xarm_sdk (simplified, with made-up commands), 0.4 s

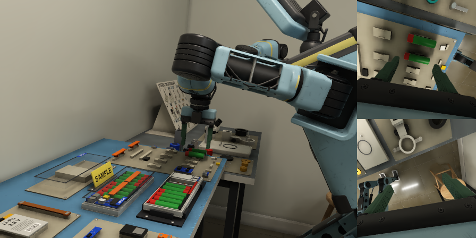R 305 -546 205, 0 0 -100, 0 -100 0, 110. L 445 108 58, 0 0 -100, -99 -16 0, 75. Base. Camera 81 1151 341, 38 -91 -18, -91 -40 9
right.set_servo_cartesian([304.8, -545.7, 204.7, 180.0, 0.1, 0.0])
right.set_gripper_position(850)
left.set_servo_cartesian([444.7, 108.0, 58.2, 179.9, 0.1, -80.6])
left.set_gripper_position(580)
base.move(0.0, 0.0, 0.0)

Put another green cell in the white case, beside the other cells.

right.set_servo_cartesian([304.8, -545.7, 204.9, 180.0, 0.0, 0.0])
left.set_servo_cartesian([444.7, 107.7, 51.8, 179.8, 0.0, -81.8])
base.move(0.1, 0.0, 0.0)
